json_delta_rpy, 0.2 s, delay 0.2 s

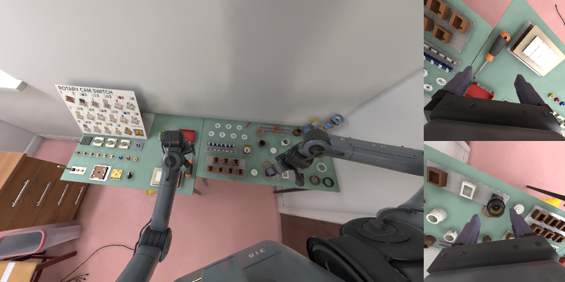R 248 -374 108, 2 0 -100, -15 99 0, 65. L 461 46 126, 0 0 -100, 0 100 0, 94. Base. Camera 215 -19 821, 37 -13 -92, -33 -94 0

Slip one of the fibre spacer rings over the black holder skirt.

{"right": {"position": {"x": 6.7, "y": -3.2, "z": 0.4}, "rotation": {"roll": 0.6, "pitch": -0.9, "yaw": 23.0}}}
